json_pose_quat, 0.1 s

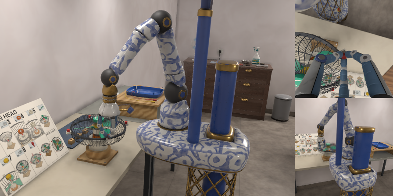R 290 248 168, 0 0 -100, 26 96 0, 8, tips 0 -11 146, 10 6 146, -11 6 146. Base. Camera -201 1334 682, 28 -92 -28, -95 -30 4
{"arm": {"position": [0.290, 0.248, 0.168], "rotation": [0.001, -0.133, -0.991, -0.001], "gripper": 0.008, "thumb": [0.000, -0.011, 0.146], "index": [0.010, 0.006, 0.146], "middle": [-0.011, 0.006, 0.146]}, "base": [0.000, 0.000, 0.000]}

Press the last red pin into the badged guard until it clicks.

{"arm": {"position": [0.290, 0.248, 0.165], "rotation": [0.002, -0.133, -0.991, 0.000], "gripper": 0.000, "thumb": [0.000, 0.002, 0.138], "index": [-0.007, -0.003, 0.136], "middle": [0.008, -0.005, 0.134]}}
